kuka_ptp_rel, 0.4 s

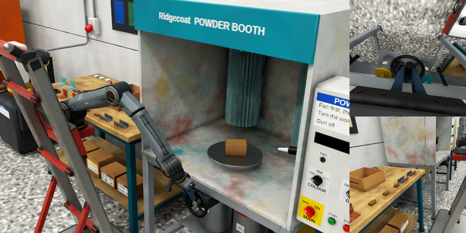R joints 83 60 75 41 49 -111, 260 -702 820, 50 0 -87, 0 100 0, 21. Torso joints 668. Camera -923 -1823 1923, 64 67 -38, 72 -69 0

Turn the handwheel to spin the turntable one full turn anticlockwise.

PTP_REL {A1 0.00, A2 0.02, A3 -0.05, A4 -0.04, A5 0.05, A6 0.06}
GRIP(41.8)
